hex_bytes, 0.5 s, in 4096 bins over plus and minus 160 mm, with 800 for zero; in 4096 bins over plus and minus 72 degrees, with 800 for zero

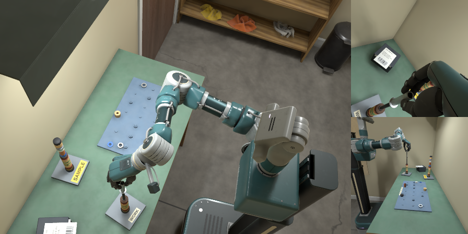R -73 1013 356, 0 100 -3, -99 0 -13, 7, tips 15 36 124, 24 58 125, 6 58 125, -10 43 56, -22 42 51. Camera 1332, 8 85 52, 100 -10 0

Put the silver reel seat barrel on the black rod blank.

7F27FDA42800800800FFF8008008008008008007F780C809800800800800800800
